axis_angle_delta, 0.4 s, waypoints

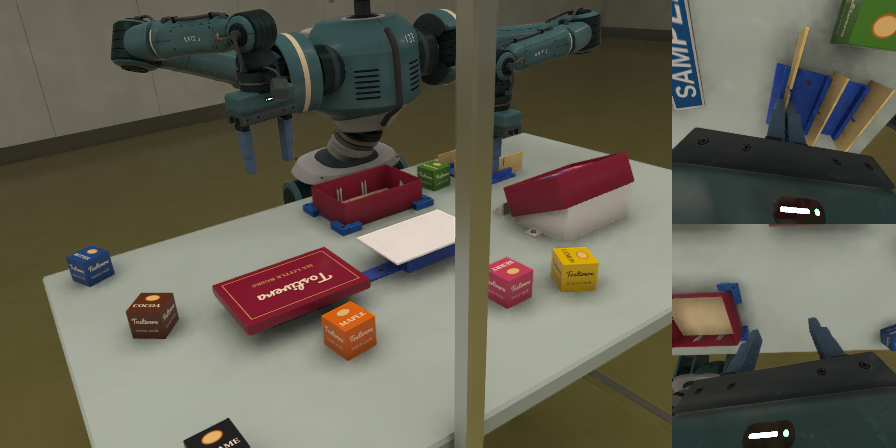R 331 -402 164, 0 0 -100, 20 -98 0, 66. L 349 100 37, 0 0 -100, -100 -1 0, 2. Base. Camera 1210 -765 469, -80 44 -42, 51 86 -8

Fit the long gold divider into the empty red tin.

left position: -0.1 -0.4 2.0; rotation: 0.21 0.53 -0.82 0.1; gripper: 0.3
base: 0.0 0.0 0.0
